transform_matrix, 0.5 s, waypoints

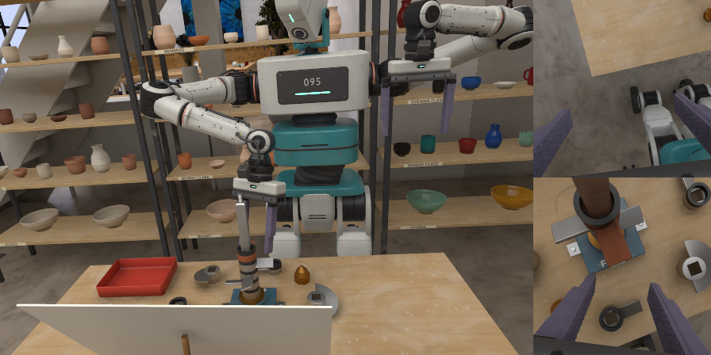R 444 -149 116, 24 -11 -97, -42 -91 0, 66. L 300 249 358, 0 0 -100, 0 -100 0, 128. Base. Camera 1204 22 587, -92 -16 -35, -14 99 -8
right matrix: 0.874 -0.423 0.238 0.444 -0.410 -0.906 -0.106 -0.149 0.261 -0.005 -0.965 0.116; gripper: 0.066
left matrix: 1.000 0.000 0.001 0.300 0.000 -1.000 0.000 0.249 0.001 0.000 -1.000 0.358; gripper: 0.128
base: 0.000 0.000 0.000

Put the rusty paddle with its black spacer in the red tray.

right matrix: 0.926 -0.172 0.336 0.522 -0.162 -0.985 -0.060 -0.151 0.341 0.001 -0.940 0.156
